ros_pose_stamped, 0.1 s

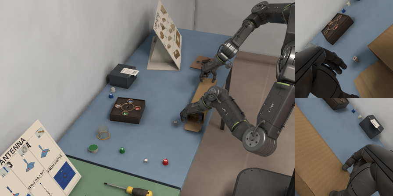R 454 -141 854, 0 0 -100, 96 28 -1, 28, tips 12 11 104, 13 67 105, 5 36 62, -8 34 56, -18 33 50. L 445 180 848, 5 0 -100, -100 -3 -5, 51, tips 12 -7 105, 18 -72 106, 4 -69 105, -10 -70 102, -23 -73 92. Base. Camera 135 1431 1920, 31 -74 -60, -93 -37 -3
right_pose: {position: {x: 0.4542, y: -0.1412, z: 0.8542}, orientation: {x: -0.599, y: -0.801, z: 0.003, w: 0.001}}
right_gripper: {position: 0.0280}
right_thumb: {thumb_x: 0.0124, thumb_y: 0.0113, thumb_z: 0.1041}
right_index: {index_x: 0.0127, index_y: 0.0673, index_z: 0.1052}
right_middle: {middle_x: 0.0052, middle_y: 0.0365, middle_z: 0.0625}
right_ring: {ring_x: -0.0082, ring_y: 0.0339, ring_z: 0.0555}
right_little: {little_x: -0.0183, little_y: 0.0331, little_z: 0.0501}
left_pose: {position: {x: 0.4446, y: 0.1800, z: 0.8476}, orientation: {x: -0.717, y: 0.697, z: -0.018, w: 0.019}}
left_gripper: {position: 0.0507}
left_thumb: {thumb_x: 0.0123, thumb_y: -0.0073, thumb_z: 0.1048}
left_index: {index_x: 0.0175, index_y: -0.0718, index_z: 0.1055}
left_middle: {middle_x: 0.0036, middle_y: -0.0694, middle_z: 0.1047}
left_ring: {ring_x: -0.0102, ring_y: -0.0700, ring_z: 0.1022}
left_little: {little_x: -0.0232, little_y: -0.0727, little_z: 0.0918}
base: {forward: 0.0000, left: 0.0000, turn_left: 0.000}

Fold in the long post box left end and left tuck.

right_pose: {position: {x: 0.4535, y: -0.1420, z: 0.8485}, orientation: {x: -0.599, y: -0.801, z: 0.002, w: 0.000}}
right_gripper: {position: 0.0301}
right_thumb: {thumb_x: 0.0131, thumb_y: 0.0097, thumb_z: 0.1046}
right_index: {index_x: 0.0133, index_y: 0.0681, index_z: 0.1055}
right_ring: {ring_x: -0.0082, ring_y: 0.0339, ring_z: 0.0559}
right_little: {little_x: -0.0182, little_y: 0.0331, little_z: 0.0502}
left_pose: {position: {x: 0.4449, y: 0.1800, z: 0.8472}, orientation: {x: -0.717, y: 0.697, z: -0.018, w: 0.019}}
left_gripper: {position: 0.0556}
left_thumb: {thumb_x: 0.0123, thumb_y: 0.0077, thumb_z: 0.1038}
left_index: {index_x: 0.0135, index_y: -0.0858, index_z: 0.1045}
left_middle: {middle_x: 0.0046, middle_y: -0.0394, middle_z: 0.0767}
left_ring: {ring_x: -0.0092, ring_y: -0.0380, ring_z: 0.0792}
left_little: {little_x: -0.0192, little_y: -0.0428, little_z: 0.0838}
